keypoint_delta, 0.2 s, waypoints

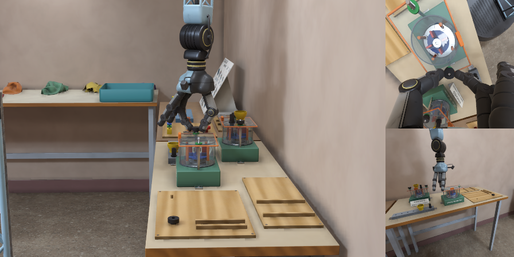R 11 336 1711, 0 100 0, -89 0 45, 21, tips 0 -24 175, 30 111 168, 0 20 177, -30 111 167. Camera 484, 0 20 98, 100 0 0

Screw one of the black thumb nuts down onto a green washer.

R500499501479500497522500503t500512496i500494503m500485495r500492505
